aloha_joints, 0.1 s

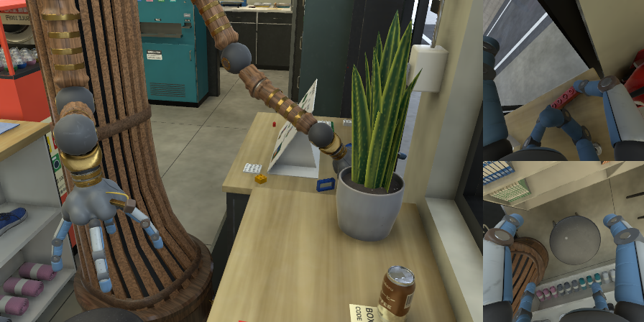R joints 21 -4 16 109 5 -99 99, 444 -500 898, 12 0 -99, -70 -71 -8, 195, tips 0 -110 179, 109 0 179, 0 109 179, -109 0 179. L joints 15 25 -34 46 -34 -43 165, 832 330 780, 60 40 -69, 56 -83 0, 60, tips 0 40 179, 140 0 161, 0 -39 179, 26 0 113. Torso joints 585. Base. Camera 1064 -957 1487, -46 77 -45, 86 52 0
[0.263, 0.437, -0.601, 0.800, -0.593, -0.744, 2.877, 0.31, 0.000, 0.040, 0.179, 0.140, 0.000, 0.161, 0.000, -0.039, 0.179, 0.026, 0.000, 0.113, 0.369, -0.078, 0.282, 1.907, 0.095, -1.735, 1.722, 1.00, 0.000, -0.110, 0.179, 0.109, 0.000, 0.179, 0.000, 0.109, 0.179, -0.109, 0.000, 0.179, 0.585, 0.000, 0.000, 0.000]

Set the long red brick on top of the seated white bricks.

[0.299, 0.399, -0.595, 0.900, -0.572, -0.782, 2.802, 0.23, 0.000, 0.037, 0.178, 0.141, 0.000, 0.161, -0.001, -0.035, 0.177, 0.026, 0.000, 0.113, 0.369, -0.078, 0.282, 1.908, 0.095, -1.736, 1.722, 1.00, 0.000, -0.110, 0.179, 0.109, 0.000, 0.179, 0.000, 0.109, 0.179, -0.109, 0.000, 0.179, 0.585, 0.000, 0.000, 0.000]
